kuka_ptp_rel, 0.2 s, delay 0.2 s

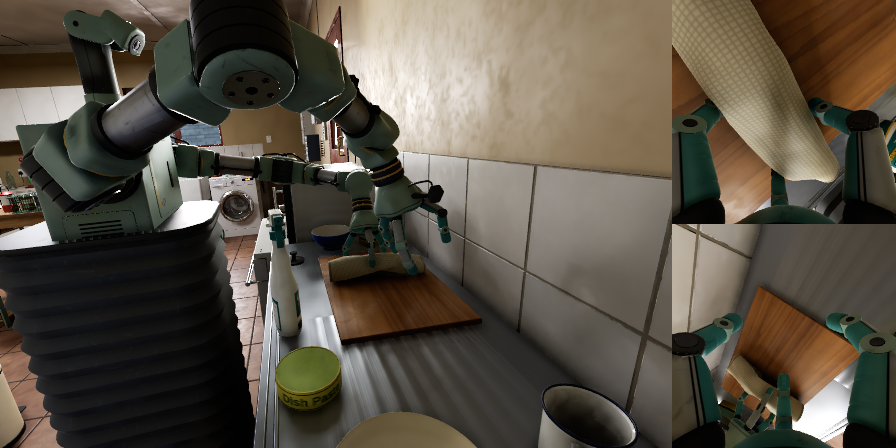R joints 117 40 -127 99 -111 70 46, 594 -264 184, 34 -5 -94, -93 12 -34, 104, tips 0 -60 146, 52 30 147, -52 30 146. L joints 79 16 -89 65 -102 79 -76, 587 1 54, -6 -42 -91, -11 -90 42, 95, tips 0 39 148, 47 -40 146, -50 -42 145. Torso joints 435. Base. Camera 317 -786 407, 22 94 -27, 97 -24 -7

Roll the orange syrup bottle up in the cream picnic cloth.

R: GRIP(104.6)
L: PTP_REL {A1 2.15, A2 -3.41, A3 -4.73, A4 -1.48, A5 -3.31, A6 3.16, A7 1.99}
L: GRIP(79.8)
